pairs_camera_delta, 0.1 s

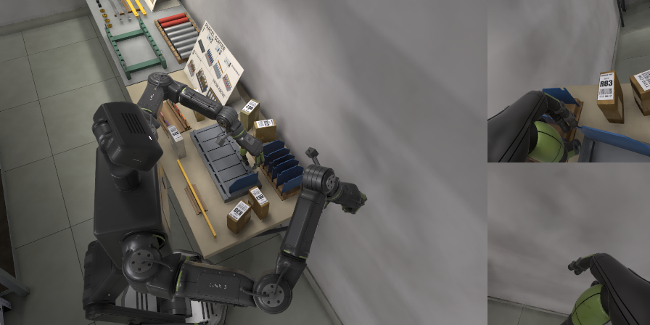R 282 128 1089, -2 59 80, 98 -16 14, 96, tips 15 -12 123, 23 106 124, 6 106 125, -10 40 66, -21 39 60. L 29 7 1457, 0 68 74, -92 -29 27, 16, tips 15 -31 124, 24 -63 126, 6 -62 125, -10 -41 65, -22 -39 59. Base. Camera 1326, 1 -59 -81

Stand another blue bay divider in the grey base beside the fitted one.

R: position x=+0 y=+0 z=+0 thumb thumb_x=+0 thumb_y=+0 thumb_z=+0 index index_x=+0 index_y=+0 index_z=+0 middle middle_x=+0 middle_y=+0 middle_z=+0 ring ring_x=+0 ring_y=+0 ring_z=+0 little little_x=+1 little_y=+0 little_z=+0 | L: position x=+11 y=-14 z=+6 rotation rx=+0.3 ry=-9.9 rz=-12.6 grip=+1 thumb thumb_x=+0 thumb_y=+0 thumb_z=+0 index index_x=+0 index_y=-1 index_z=+0 middle middle_x=+0 middle_y=+0 middle_z=+0 ring ring_x=+0 ring_y=+0 ring_z=+1 little little_x=+1 little_y=+0 little_z=+1 | base forward=+0 left=+0 turn_left=+0.0
